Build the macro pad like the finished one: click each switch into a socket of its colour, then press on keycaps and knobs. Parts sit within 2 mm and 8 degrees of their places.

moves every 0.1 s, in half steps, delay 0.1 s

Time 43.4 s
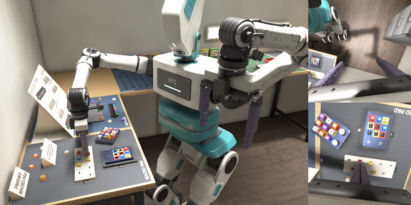C525 R424666478500600500527500404003e423582551 L544592397500600500564500423128e609542431

hold
R500502500
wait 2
R500490500
R506474499
R531456498498500498500
R562448497497500495500e507468506
R597464498497500493500e508470500
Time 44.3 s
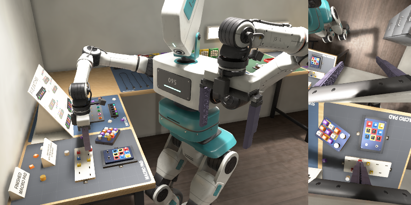C525 R431657477502600499527498404003e424578552 L544592397500600500564500423128e609542431

R621486497495500493500e508480491
R621510497495500493500
R605524498498500491500
R568528498
R533526499499498496500
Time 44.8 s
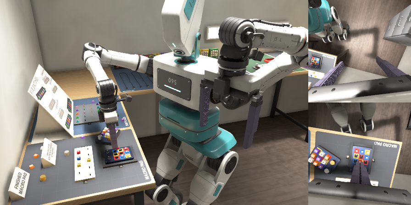C525 R458659477507600496527495404003e425575548 L544592397500600500564500423128e608543431

R512518501
R502510498
R498506500
hold
hold
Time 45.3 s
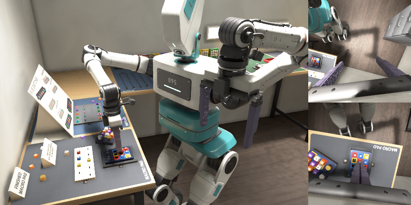C525 R460662477508600496528494404003e425578547 L544592397500600500564500423128e609543431

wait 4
R500504500500502500500
R500508498
R501510496
R501508496
R496506501
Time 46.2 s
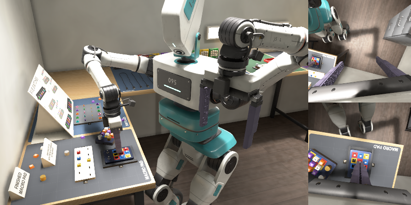C525 R460664477508600496527494404003e425578546 L544592397500600500564500423128e609543431

R491504506
R491506506501500504500
R495506503503500507500
R498508502506500511500
R500510500507500514500
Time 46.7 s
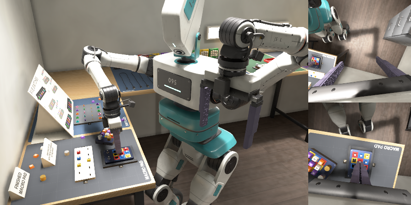C525 R460665477506600496527495404003e426578545 L544592397500600500564500423128e609543431

R500518498506500509500
R502526500
R500526500
R500524500
R500514500
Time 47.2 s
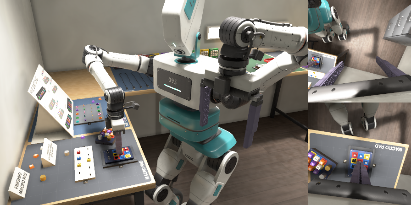C525 R460665477501600499527499404003e427577541 L544592397500600500564500423128e609542431

R500502500e502494498
R500500500e505488497
Re502494498
hold
hold
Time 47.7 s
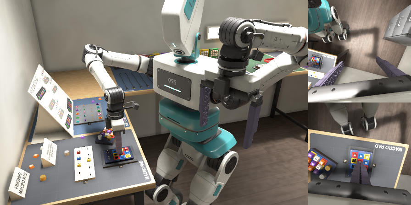C525 R460665477500600500527500404003e427576541 L544592397500600500564500423128e609543431

R500500500500500500510
R500500500500500500507
hold
hold
hold
hold
